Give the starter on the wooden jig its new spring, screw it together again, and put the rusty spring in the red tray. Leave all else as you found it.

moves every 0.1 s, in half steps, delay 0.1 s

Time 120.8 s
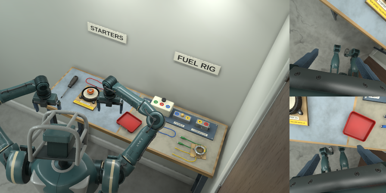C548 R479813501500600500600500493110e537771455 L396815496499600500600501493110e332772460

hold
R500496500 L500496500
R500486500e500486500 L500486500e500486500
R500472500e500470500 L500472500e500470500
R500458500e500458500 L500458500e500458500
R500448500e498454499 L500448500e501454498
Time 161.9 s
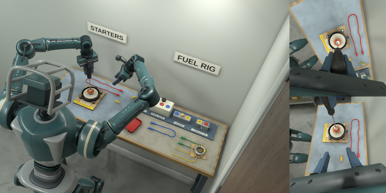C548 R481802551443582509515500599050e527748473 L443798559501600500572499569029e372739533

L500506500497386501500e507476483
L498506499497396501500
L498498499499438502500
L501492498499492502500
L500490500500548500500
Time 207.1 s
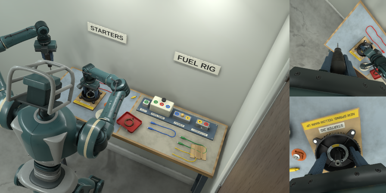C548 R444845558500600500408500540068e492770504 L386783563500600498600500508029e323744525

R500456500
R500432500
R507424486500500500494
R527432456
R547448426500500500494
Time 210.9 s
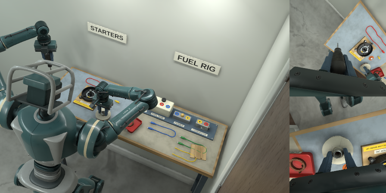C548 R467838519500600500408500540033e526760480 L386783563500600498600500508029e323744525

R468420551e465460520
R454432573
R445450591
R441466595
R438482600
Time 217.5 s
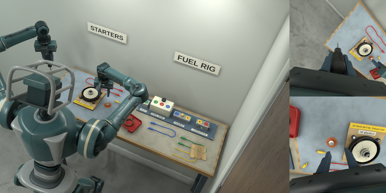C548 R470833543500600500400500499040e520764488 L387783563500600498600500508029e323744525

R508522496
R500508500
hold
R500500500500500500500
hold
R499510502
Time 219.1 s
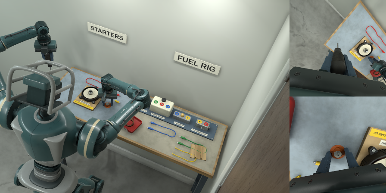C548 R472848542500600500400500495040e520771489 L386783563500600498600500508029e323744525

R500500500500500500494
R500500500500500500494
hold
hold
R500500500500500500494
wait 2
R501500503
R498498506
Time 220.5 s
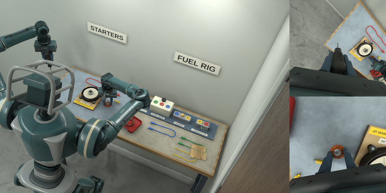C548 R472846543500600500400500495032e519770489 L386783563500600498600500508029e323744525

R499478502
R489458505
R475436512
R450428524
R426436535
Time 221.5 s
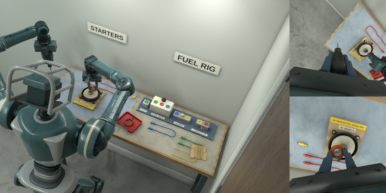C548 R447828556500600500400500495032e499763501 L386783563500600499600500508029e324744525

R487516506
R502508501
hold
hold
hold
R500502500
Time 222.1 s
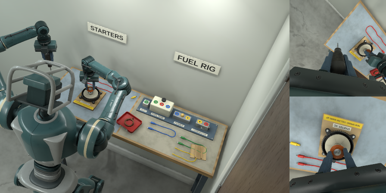C548 R444830558500600500400500495032e494765503 L386783563500600498600500508029e324744525

R498506499
R498508499
R501508498
R501506498
R500506500
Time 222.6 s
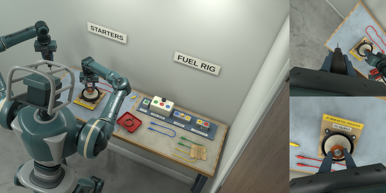C548 R444832557500600500400500495032e494766503 L386783563500600498600500508029e324744525

R499506502
R499508502
R500508500
R500506500
R500506500
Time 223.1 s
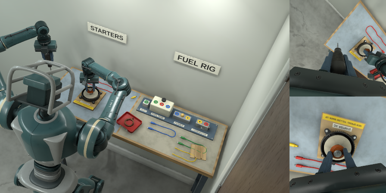C548 R444834558500600500400500495032e494767503 L386783563500600498600500508029e324744525

R500506500
hold
R500504500
hold
hold
R500500500
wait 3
R500500500500500500510
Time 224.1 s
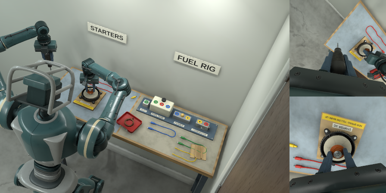C548 R444834558500600500400500495032e494767503 L386783563500600498600500508029e324744525

R500500500500500500505
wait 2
R500498500
R499492497
R499484497
R501478496
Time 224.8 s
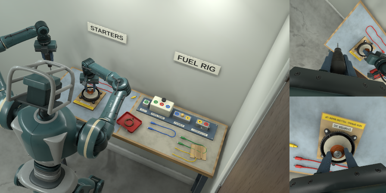C548 R444833557500600500400500495037e494766503 L386783563500600498600500508029e324744525

R501478496500500500494
R499484497
R498492499500500500494
R500496500
R500498500500500500494
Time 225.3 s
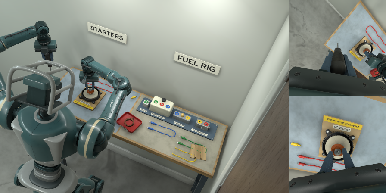C548 R444829557500600500400500495026e495765502 L386783563500600498600500508029e324744525

hold
R500500500500500500494
hold
R500502500500500500495
hold
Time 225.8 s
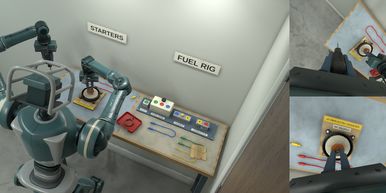C548 R444829557500600500400500495010e495764502 L386783563500600498600500508029e324744525

R500500500500500500497
hold
hold
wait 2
R501498503
R502496504
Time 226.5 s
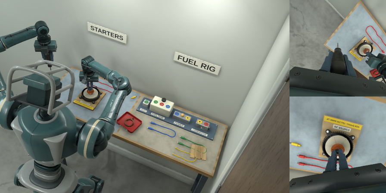C548 R444829557500600500400500495008e495765502 L386783563500600498600500508029e324744525

R501496506
hold
R499502502
R500504500
R500506500
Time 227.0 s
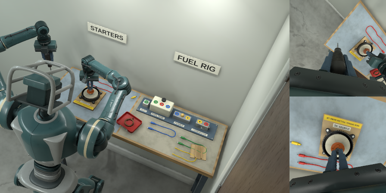C548 R444829558500600500400500495008e494765503 L386783563500600498600500508029e324744525

R500506500
R500508500
R500510500
R500508500
R500506500
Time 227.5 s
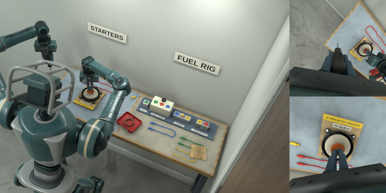C548 R444831558500600500400500495008e494766503 L386783563500600498600500508029e324744525

R500506500
hold
R500500500
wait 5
R500500500500500500534
hold
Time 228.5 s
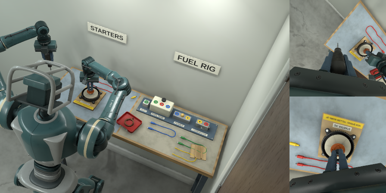C548 R444831558500600500400500495011e494766503 L386783563500600498600500508029e324744525

hold
hold
hold
hold
R500498500
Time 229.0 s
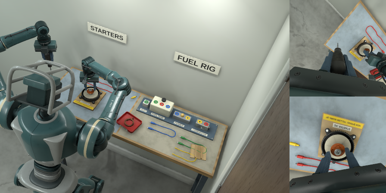C548 R444831558500600500400500495042e494766503 L386783563500600498600500508029e324744525

R500480500
R500456500
R518442498499512504500
R539440495501528510507
R558448493498556518500 L513500499
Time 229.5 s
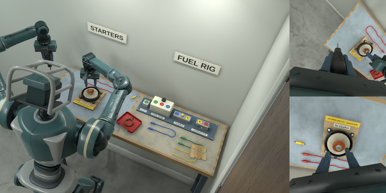C548 R446822557498600500400498501042e495762502 L386783563500600498600500508029e324744525

R564456490496580528500 L527502499500502500500
R572462490488598536500 L554506498
R573466491483604539500 L582508497500504500500
R573466491475606541500 L603510494500506500500
R573468488468602541500 L611508495e589480525
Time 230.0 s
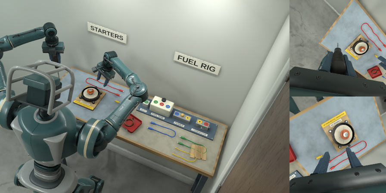C548 R465811554468595504442477578049e520761487 L402785562500600498600500505029e335742530

R572466490463598541500 L614510494500504500500e597482521
R569466490460590538500 L614510494500506500500e600490519
R556472492465570532500 L616512495501506498500e603498515
R538480494473546523500 L613512496501504498500e603502508
R518490498485522512500 L596518497501504498500e590508505
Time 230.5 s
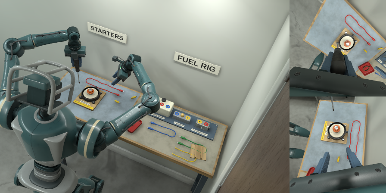C548 R481803552444583508512498599049e531763475 L432788560500600498600500501029e362740534

R507496500495508504500 L576524498e573512503
L543522500
L517518499
hold
hold
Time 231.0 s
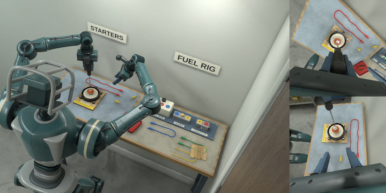C548 R482802552443582509515500599049e532763475 L443793560500600499600500500029e372742534

hold
L500500500
hold
L501506498500510500500
L501514496499522502500
L501520496499520502500
L501520498
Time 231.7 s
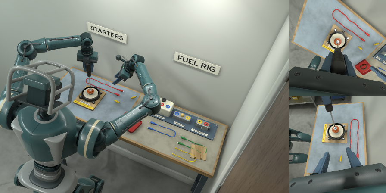C548 R482802552443582509515500599049e532763475 L443794559500600498600500490029e372743535

L500516500
L500512500
L500508500
hold
hold
L500502500500520500500
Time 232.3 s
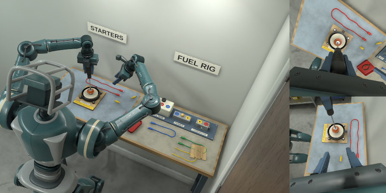C548 R482802552443582509515500599049e532763475 L444798559500600499599500489029e372745536

L500502500500540500500
L500502500500560500500e498506503
L497502501501574498500
L497502501501592498500
L499502502500602500500e501514506
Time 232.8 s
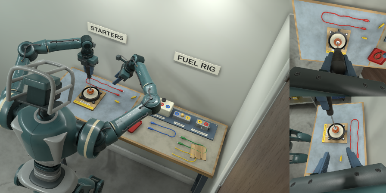C548 R482802552443582509515500599049e532763475 L443798559499600499583500444029e372746537

L501502503502608501500
L500502500502610501500
L499502502503610499500e498514506
L499502502501610498500
L499502502502612501500e498510503
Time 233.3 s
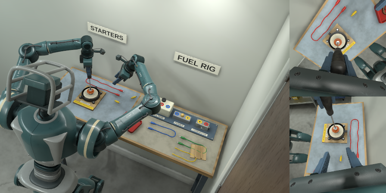C548 R482802552443582509515500599049e532763475 L443798559499600500491500400029e371751539

L501502503502612501500
L501502503503612499500e497512505
L501502503503610499500
L501502503503612499500e495510504
L501502503503610499500
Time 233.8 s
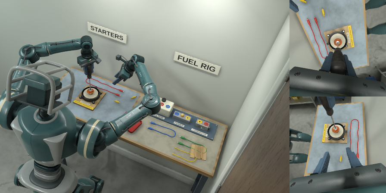C548 R481802552443582509515500599049e532763475 L443798559499600501411500455029e372754540

L501502503503612499500
L501502503503612499500e493510503
L501502503501612498500
R500500500 L502502501503612499500
L502502501503612499500e498510503
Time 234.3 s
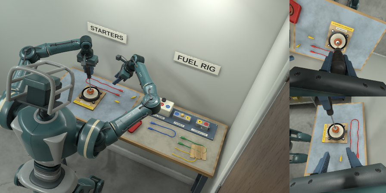C548 R481802552443582509515500599049e532763475 L443798559500600501414500551029e371757541

L502502501503602499500
L499494502501560498500
L499488502501506498500
L502488501501450498500
L501494498500412500500e503484495
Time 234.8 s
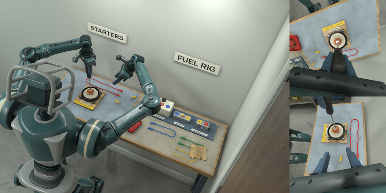C548 R481802552443582509515500599049e532763475 L443797559501600501434500575029e371758541

L500498500497394501500
L500498500497390501500
L500500500500390500500e501486496
L500500500500392500500
L498500499498392499500
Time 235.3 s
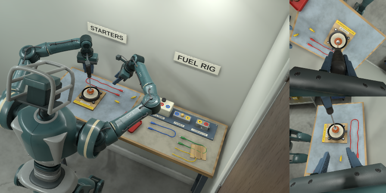C548 R482802552443582509515500599049e532763475 L443796559500600502401500487029e371754540

L498500499497392501500e502486494
L500500500499392502500
L500498500500390500500
L500498500498390499500e501488496
L497500501498392499500
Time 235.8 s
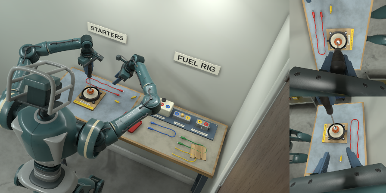C548 R482802552443582509515500599049e532763475 L443796559499600501455500411029e372751539

L500500500499392502500
L500500500499392502500e502486494
L500500500498392499500
L501500498498390499500e500482493
L500500500498390499500
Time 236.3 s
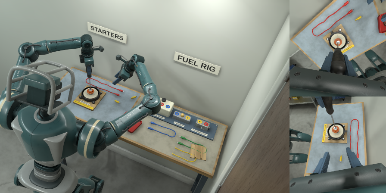C548 R482802552443582509515500599049e532763475 L443796559499600500541500409029e372749538

L500498500499392502500
L498500499499390502500e500484493
L501500498500390500500
L501498498500392500500
L500500500498392499500e499482490
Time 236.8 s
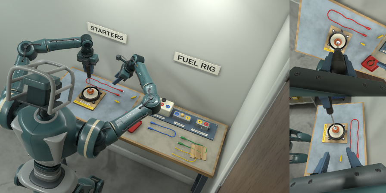C548 R481802552443582509515500599049e532763475 L443796559500600499600500492029e372744536

L500500500498390499500
L500500500498398499500
L500506500500434500500
L500514500
L500512500500496500500
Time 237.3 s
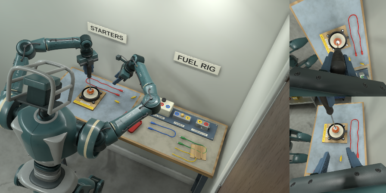C548 R482802552443582509515500599049e532763475 L443798559501600499582500557029e372741534

hold
hold
L500504500500544500500e503504502
L500504500500588500500
L500504500502612501500
L499504502500612500500e501520510
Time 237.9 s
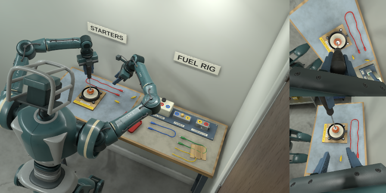C548 R482802552443582509515500599049e532763475 L443798559500600499597500523029e372744535

Re498492499 L499504502500614500500
L499504502502612501500
L500504500502614501500
L499504502502612501500e497516508
L499504502500612500500
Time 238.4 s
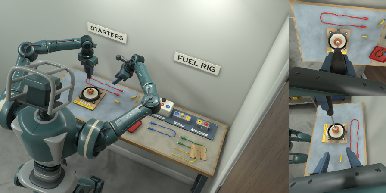C548 R481802552443582509515500599049e531762475 L443798559499600499578500438029e372747537

L498504503501614498500e494512506
L499504502503612499500
L499504502503614499500
L501504503502612501500e497516505
L499504504502612501500
